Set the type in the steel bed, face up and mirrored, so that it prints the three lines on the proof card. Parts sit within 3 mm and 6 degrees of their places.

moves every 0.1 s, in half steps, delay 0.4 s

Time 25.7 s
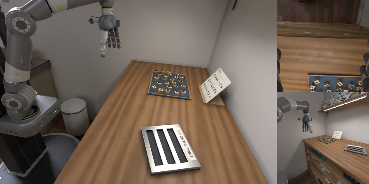C532 R463561469500600500519500598153t500408676i530590678m500590678r470590678e380526427

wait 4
Re496490499
hold
Re494484498
Re493480496
Re493478496
R500502500e491480498
Re491478498
Re493474496
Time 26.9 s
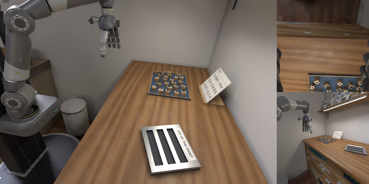C532 R463561469500600500519500598153t500408676i530590678m500590678r470590678e379523427

Re493472496
Re491470498
Re491468498
Re491466498
Re491466498
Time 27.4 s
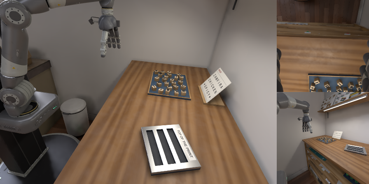C532 R463562469500600500519500598153t500408676i530590678m500590678r470590678e378517426

Re493464499
Re494462498
Re494460498
Re496460499
Re496460499
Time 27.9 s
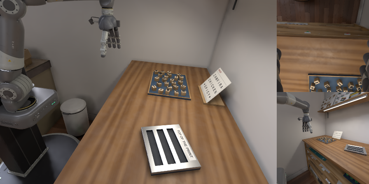C532 R463562469500600500519500598153t500408676i530590678m500590678r470590678e376508426

Re497460497
Re498460499
Re498460499
Re500460500
Re500460500
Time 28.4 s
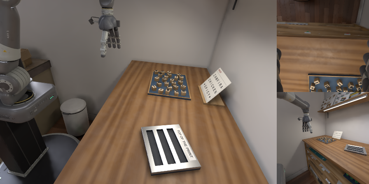C532 R463562469500600500519500598153t500408676i530590678m500590678r470590678e375497426

Re501460498
Re503460500
Re503460500
Re504460501
Re504460501
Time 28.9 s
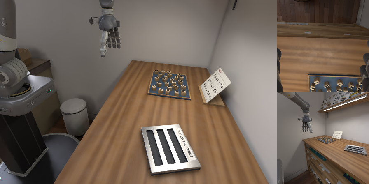C532 R463562469500600500519500598153t500408676i530590678m500590678r470590678e375486425

Re506460500
Re507462501
Re507462501
Re508462499
Re510462501
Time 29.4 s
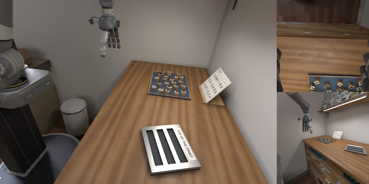C532 R463562469500600500519500598153t500408676i530590678m500590678r470590678e376475426

Re510462501
Re510462501
Re511464502
Re511464502
Re513464501
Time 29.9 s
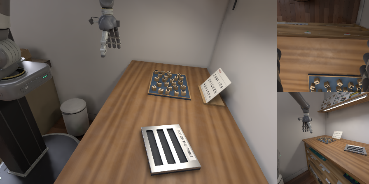C532 R463562469500600500519500598153t500408676i530590678m500590678r470590678e379464426

Re514464502
Re514464502
Re514466502
Re514468502
R498498499e514468502
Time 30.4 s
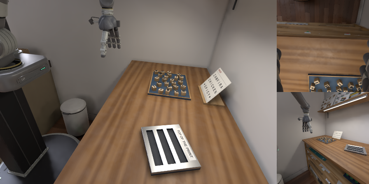C532 R463562469500600500519500598153t500408676i530590678m500590678r470590678e383454426

Re516468503
Re517468504
Re516472503
Re514478502
Re511480502
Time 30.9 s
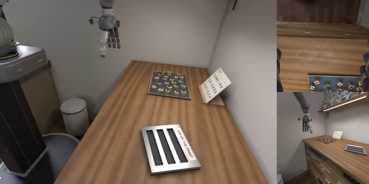C532 R463562469500600500519500598153t500408676i530590678m500590678r470590678e388445427

Re509482502
Re509484502
R500498500e509486502
Re507486501
Re507488501
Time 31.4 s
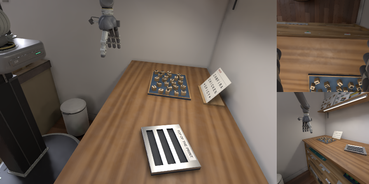C532 R463562469500600500519500598153t500408676i530590678m500590678r470590678e392438428

hold
Re504492501
hold
hold
hold
